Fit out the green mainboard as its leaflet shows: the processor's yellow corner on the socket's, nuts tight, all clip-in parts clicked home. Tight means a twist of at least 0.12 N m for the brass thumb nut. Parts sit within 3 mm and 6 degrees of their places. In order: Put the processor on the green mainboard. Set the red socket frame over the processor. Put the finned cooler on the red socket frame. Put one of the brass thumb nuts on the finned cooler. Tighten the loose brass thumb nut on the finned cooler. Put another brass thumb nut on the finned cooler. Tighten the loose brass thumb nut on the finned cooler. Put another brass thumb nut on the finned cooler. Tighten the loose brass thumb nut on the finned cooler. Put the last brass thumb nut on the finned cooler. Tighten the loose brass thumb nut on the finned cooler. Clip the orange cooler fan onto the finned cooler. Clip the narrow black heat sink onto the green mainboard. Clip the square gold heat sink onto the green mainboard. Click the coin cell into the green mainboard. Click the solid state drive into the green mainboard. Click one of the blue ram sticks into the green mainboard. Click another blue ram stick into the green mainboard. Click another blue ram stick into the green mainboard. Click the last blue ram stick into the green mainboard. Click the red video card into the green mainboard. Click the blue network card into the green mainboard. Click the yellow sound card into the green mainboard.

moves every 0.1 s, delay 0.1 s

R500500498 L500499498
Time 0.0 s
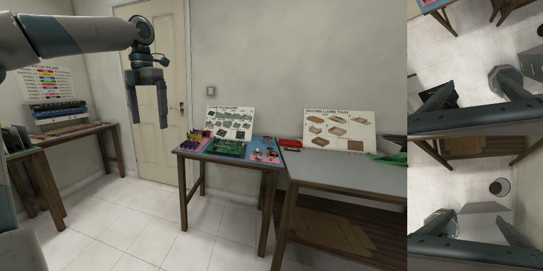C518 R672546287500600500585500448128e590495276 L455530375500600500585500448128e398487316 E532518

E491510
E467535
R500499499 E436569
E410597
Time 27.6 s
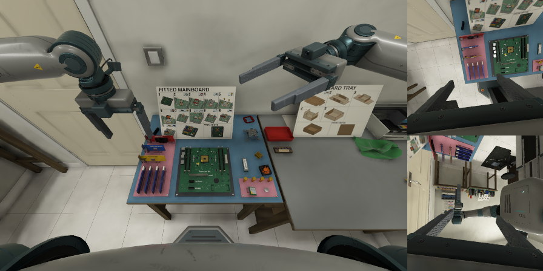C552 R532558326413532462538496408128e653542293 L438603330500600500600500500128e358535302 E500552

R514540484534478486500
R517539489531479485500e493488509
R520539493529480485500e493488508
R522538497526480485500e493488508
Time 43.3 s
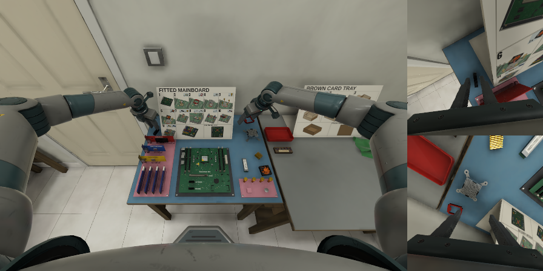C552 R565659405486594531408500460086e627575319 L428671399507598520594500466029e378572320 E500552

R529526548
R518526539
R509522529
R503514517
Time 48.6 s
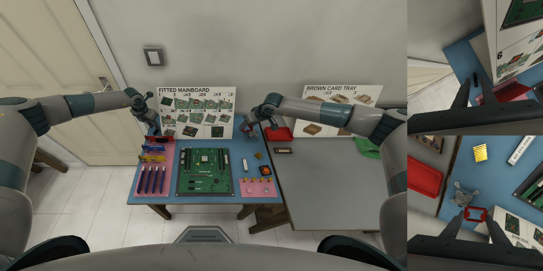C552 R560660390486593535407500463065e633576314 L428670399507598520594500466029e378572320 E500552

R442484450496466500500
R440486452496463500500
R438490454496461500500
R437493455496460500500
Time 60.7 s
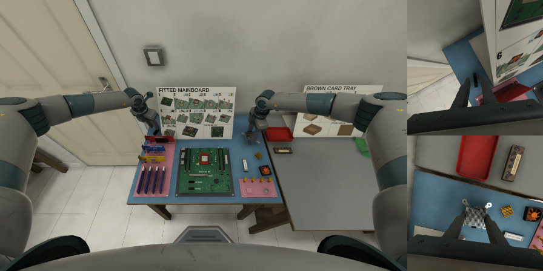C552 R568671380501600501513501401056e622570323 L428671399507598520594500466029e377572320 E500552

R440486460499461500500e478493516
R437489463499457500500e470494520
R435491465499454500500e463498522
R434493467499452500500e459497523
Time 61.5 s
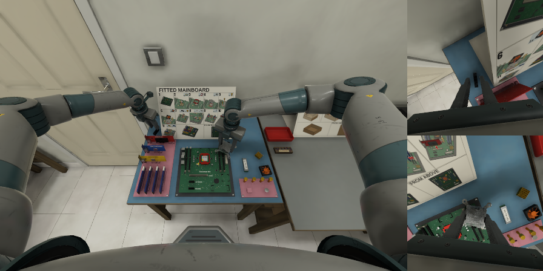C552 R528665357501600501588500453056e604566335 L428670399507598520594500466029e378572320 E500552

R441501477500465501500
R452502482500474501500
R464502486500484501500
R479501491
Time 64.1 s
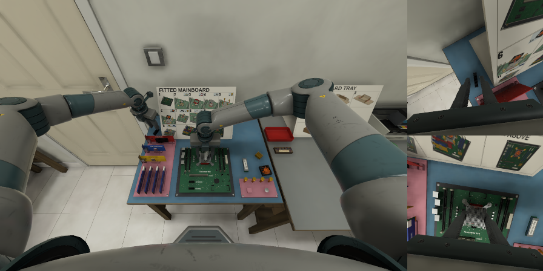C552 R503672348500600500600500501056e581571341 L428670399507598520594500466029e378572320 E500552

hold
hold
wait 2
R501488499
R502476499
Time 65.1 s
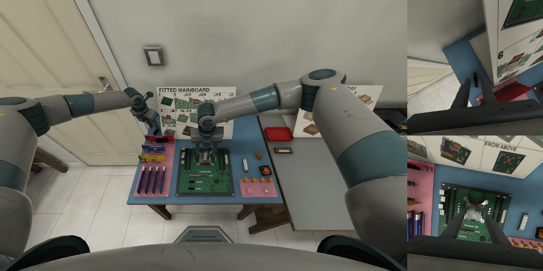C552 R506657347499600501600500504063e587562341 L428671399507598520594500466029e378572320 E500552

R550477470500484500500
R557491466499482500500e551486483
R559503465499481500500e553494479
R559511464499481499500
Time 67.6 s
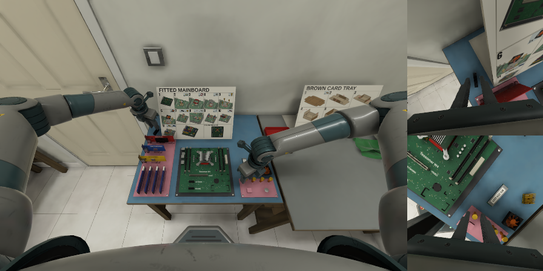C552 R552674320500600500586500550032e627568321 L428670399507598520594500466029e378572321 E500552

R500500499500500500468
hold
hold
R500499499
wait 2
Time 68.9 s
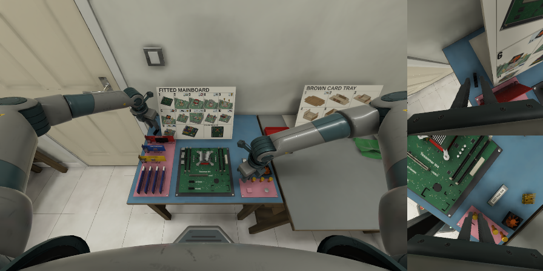C552 R551672320500600500586500551016e627566321 L428670399507598520594500466029e378572321 E500552

R465475516500481500500
R452477523500472500500e451477535
R444480527500466500500e442477537
R441483528500463500500e440479534
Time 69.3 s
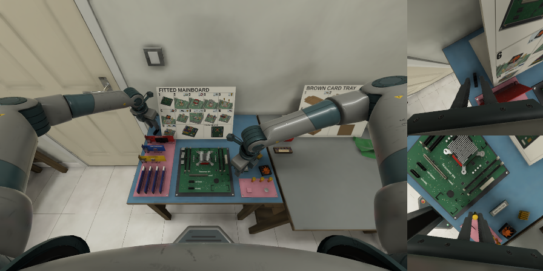C552 R538664326500600500570500572016e614559330 L428670399507598520594500466029e378572321 E500552

R441486528501463501500e439482529
R445490526501466501500e444488523
R450495524501471501500e449493519
R461502518501479501500
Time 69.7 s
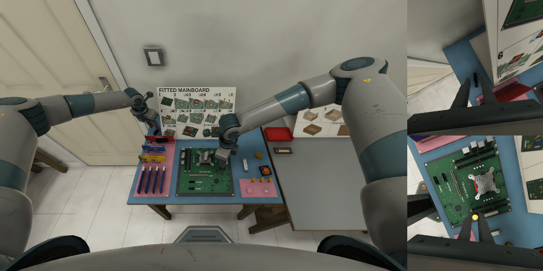C552 R522662334500600500540500592016e600556337 L428671399507598520594500466029e378573320 E500552

R473507513501487501500
R485506508
hold
R499501500500499500500
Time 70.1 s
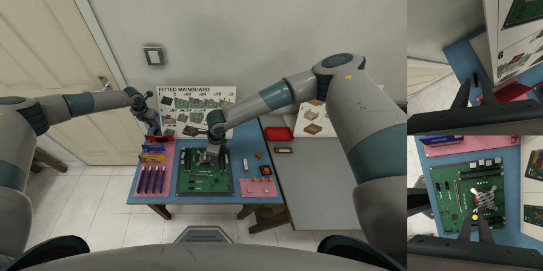C552 R513662339500600500526500597016e589554341 L428670399507598520594500466029e378572320 E500552

hold
hold
hold
R501502499
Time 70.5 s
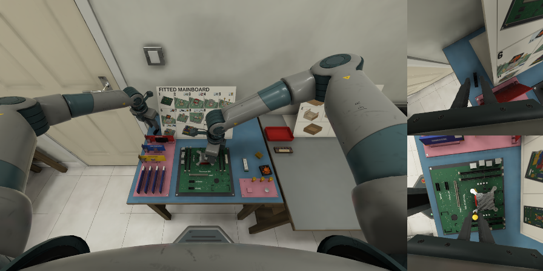C552 R513662339500600500525500597016e588555341 L428670399507598520594500466029e378572320 E500552

R501505498
R501507498
R500507498
R500506499
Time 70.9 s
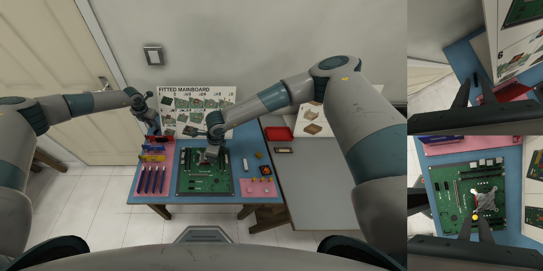C552 R513664339500600500525500597016e588556341 L428670399507598520594500466029e378572320 E500552

R501506499500500500500
R501504499
hold
hold
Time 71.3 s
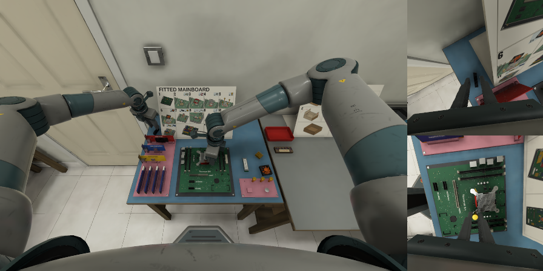C552 R513666339500600500525500597016e587557341 L428670399507598520594500466029e378572320 E500552

R501501499500524500504
R501501499500548500500
R501501499500567500500
R501501499500574500500e508518496
R501501499500576501500
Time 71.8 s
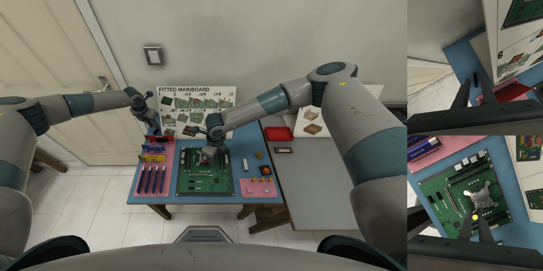C552 R513666339500600500561500579017e589560341 L428670399507598520594500466029e378572320 E500552

R501501499500577501500
R501500499500577501500
R501500499500577500500e507520495
R501500499500577500500
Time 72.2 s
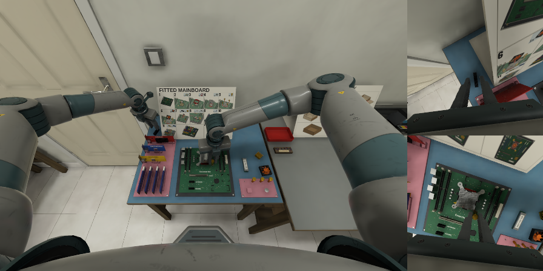C552 R513667339500600500600500506017e591567339 L428671399507598520594500466029e378572320 E500552

R501500499500578500500
R501500499500578501500
R501500499500577501500e506522493
R501500499500577500500
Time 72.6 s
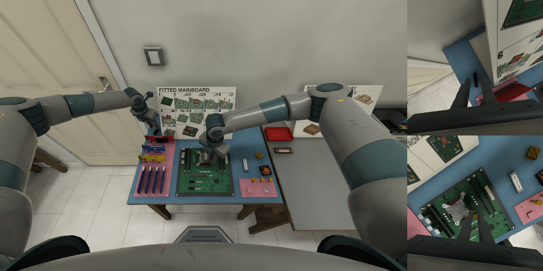C552 R513666339500600500569500428017e594574337 L428670399507598520594500466029e378572320 E500552

R501500499500577500500
R501500499500577500500
R501500499500577500500
R501500499500576500500e504522491
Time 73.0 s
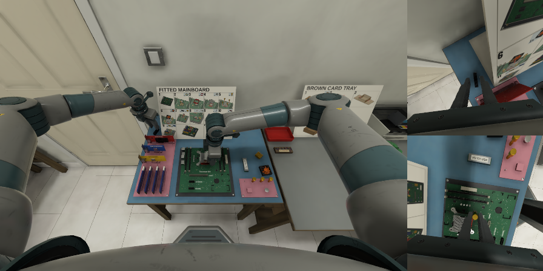C552 R513666339500600500479500402017e596582334 L428670399507598520594500466029e378572320 E500552

R501500499501576500500
R501500499501576500500
R501500499501577500500
R501500499501577500500e501524490
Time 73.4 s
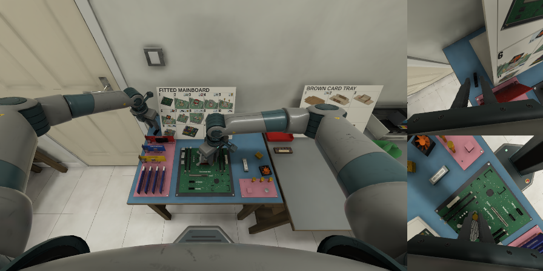C552 R513667339500600500412500452017e597590331 L428671399507598520594500466029e378572320 E500552

R501500499500577500500
R501500499500576500500
R501500499500576500500
R501500499500576500500
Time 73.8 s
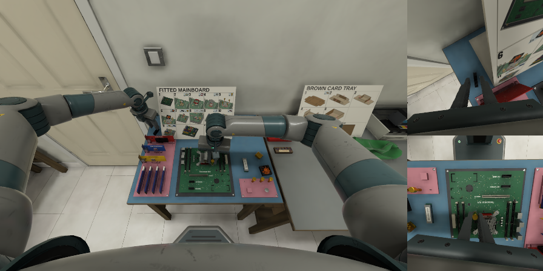C552 R513666339500600500403500526017e597596328 L428670399507598520594500466029e378572320 E500552

R501500499500572500500
R501500499500553500500e497517491
hold
hold
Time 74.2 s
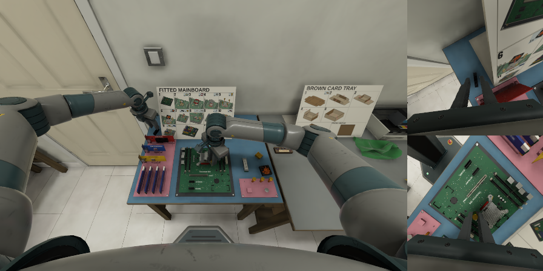C552 R513666339500600500455500589017e596605324 L428670399507598520594500466029e378572320 E500552

hold
hold
hold
R501500499500477500510
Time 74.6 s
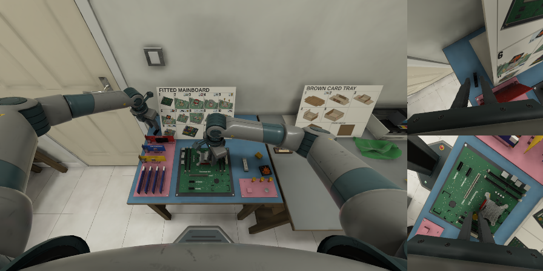C552 R513666339500600500459500591017e596605324 L428671399507598520594500466029e378572321 E500552

R501500499500453500508
R501500499500434500500
R500499499500427500500
R500499498500426500500e501474513
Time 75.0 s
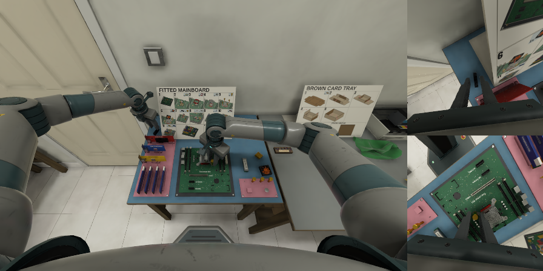C552 R513667339501600500415501552025e596599327 L428671399507598520594500466029e378572320 E500552

R501499498500425501500
R501498499500425501500
R501499499500425501500
R500499499500425500500e498475511
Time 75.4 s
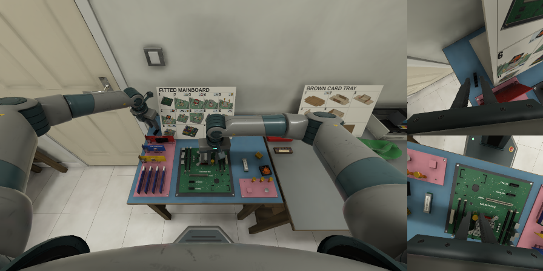C552 R513667339500600500404500470025e597591331 L428671399507598520594500466029e378572320 E500552

R501499499500425500500
R501498499500425500500
R501499499499425500500
R500499499499425500500
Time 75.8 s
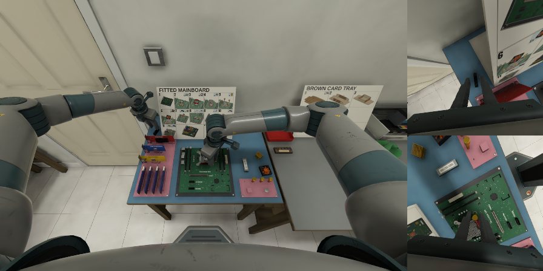C552 R513667339500600500450500414025e596585333 L428671399507598520594500466029e378572320 E500552

R501499499500425500500e494476509
R501499500500425500500
R501499499500425500500
R501499499499426500500
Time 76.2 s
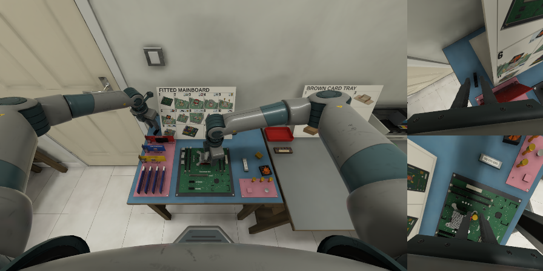C552 R513667339500600500542500409025e594576337 L428670399507598520594500466029e378572320 E500552

R501499499499426500500
R501499499500425500500
R500499499500425500500e493480506
R500499499500425500500
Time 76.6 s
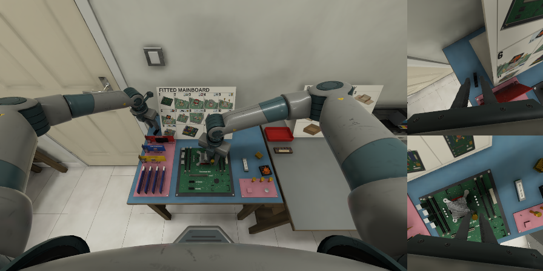C552 R513667339500600500592500461025e593571338 L428670399507598520594500466029e378572320 E500552

R501499499500425500500
R501499499500425500500
R501499499499425500500
R501499499499425500500e489480505
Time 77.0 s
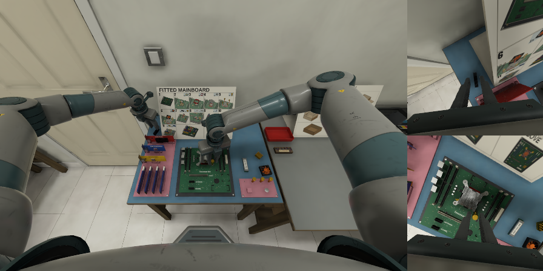C552 R513667339500600500590500543025e591565340 L428670399507598520594500466029e378572320 E500552

R501499499500429500500
R501499499500449500500
R501499498500471500500
R501499499500489500500
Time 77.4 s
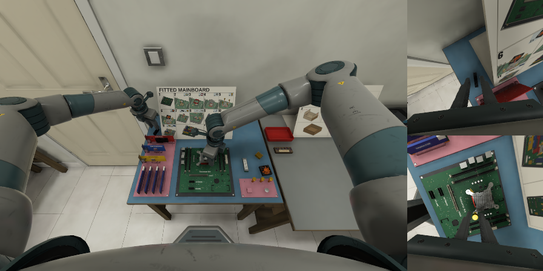C552 R513667339500600500539500592025e588559341 L428670399507598520594500466029e378572320 E500552

hold
hold
hold
R501499499500524500487
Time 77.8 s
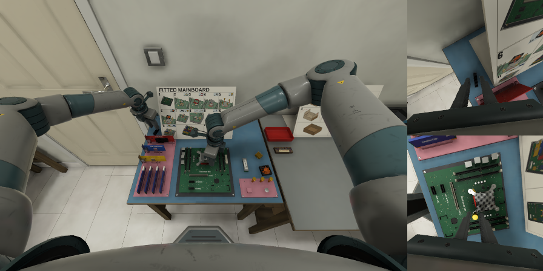C552 R513667339500600500534500594025e587558341 L428670399507598520594500466029e378572320 E500552

R500499499500548500500
R501499499500566500500
R501499499500572500500
R501499499500574500493
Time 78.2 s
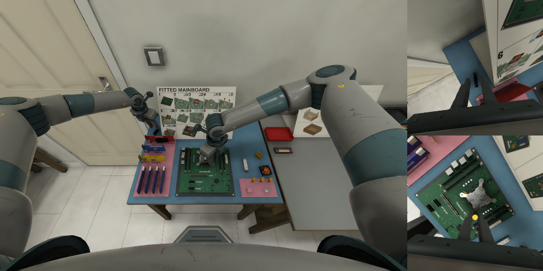C552 R513666339500600500582500558017e590563340 L428670399507598520594500466029e378572320 E500552

R501499499500575500504e506517496
R501499499500576500500
R501499499500575500500
R501499499500575500500
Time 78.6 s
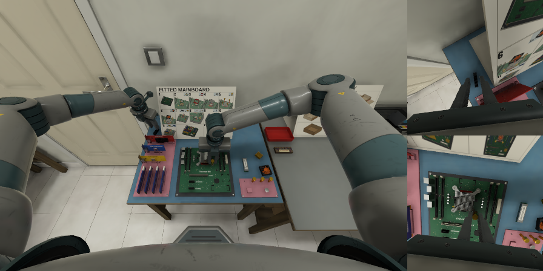C552 R513666339500600500597500477017e592569339 L428670399507598520594500466029e378572320 E500552

R501499499500575500500
R501499499500575500500
R501499499500575500500
R501499499500575500500e503518494
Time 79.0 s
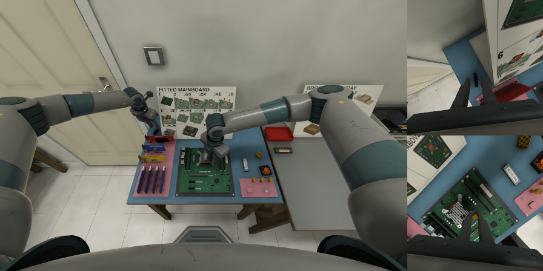C552 R513666339500600500547500412017e595576336 L428670399507598520594500466029e378572320 E500552

R501499499500576500500
R501499499500576500500
R501499499500575500500
R501499499500575500500
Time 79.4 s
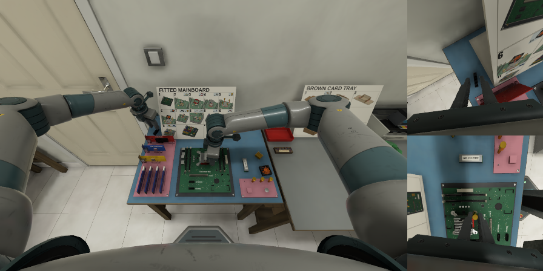C552 R513667339500600500464500407017e596583334 L428671399507598520594500466029e378572320 E500552

R501499499500575500500
R501499499500575500500
R501499498500575500500e500522491
R501499498500575500500
